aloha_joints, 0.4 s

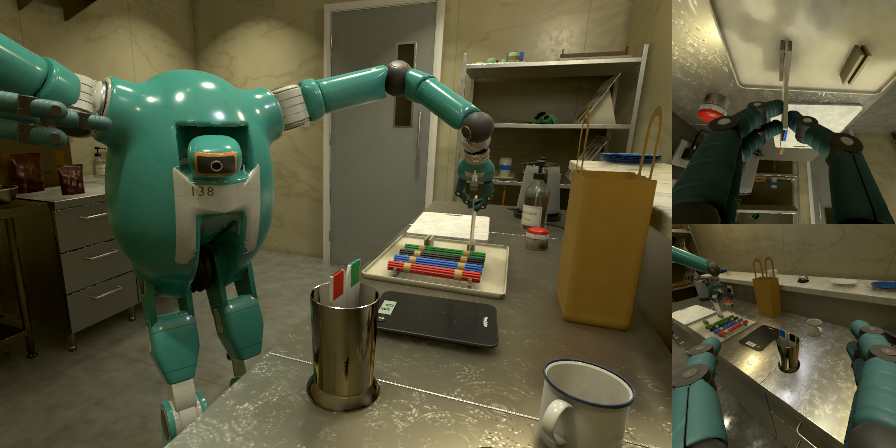R joints -49 133 28 84 43 66 150, 506 -297 351, 39 91 -15, 92 -39 -1, 126, tips 0 -75 146, 12 74 147, -12 74 147. L joints 106 94 -122 89 87 -81 43, 355 630 150, -25 44 -86, -87 -50 0, 0, tips 0 9 145, 12 -7 147, -12 -7 146. Torso joints 481. Base. Camera 1012 -350 350, -77 59 -23, 61 80 1
[1.845, 1.635, -2.138, 1.552, 1.514, -1.422, 0.753, 0.00, 0.000, 0.009, 0.145, 0.012, -0.007, 0.147, -0.012, -0.007, 0.146, -0.859, 2.330, 0.485, 1.466, 0.758, 1.149, 2.623, 1.00, 0.000, -0.075, 0.146, 0.012, 0.074, 0.147, -0.012, 0.074, 0.147, 0.481, 0.000, 0.000, 0.000]

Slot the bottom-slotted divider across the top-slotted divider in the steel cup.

[1.959, 1.704, -2.061, 1.572, 1.495, -1.598, 0.675, 0.00, 0.000, -0.003, 0.139, 0.012, 0.003, 0.142, -0.012, 0.001, 0.142, -0.860, 2.330, 0.485, 1.465, 0.758, 1.150, 2.623, 1.00, 0.000, -0.075, 0.146, 0.012, 0.074, 0.147, -0.012, 0.074, 0.147, 0.481, 0.000, 0.000, 0.000]
